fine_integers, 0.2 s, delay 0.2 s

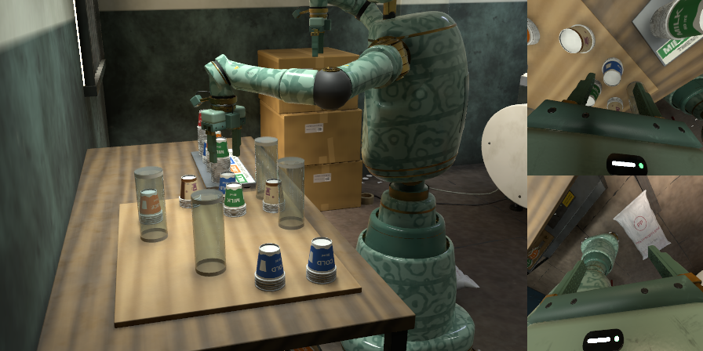R 350 -263 327, 0 0 -100, 0 -100 0, 110. L 469 457 135, 1 0 -100, -49 -87 0, 69. Base. Camera 22 1720 519, 25 -92 -31, -97 -26 -2
34955,-26318,32688,-31411,-8,20,11000,46887,45683,13496,30357,-7998,172,6857,0,0,0

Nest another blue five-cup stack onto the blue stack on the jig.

34990,-26347,32666,-31418,-9,16,11000,46235,46793,10834,30379,-8030,-41,6857,1,-1,0
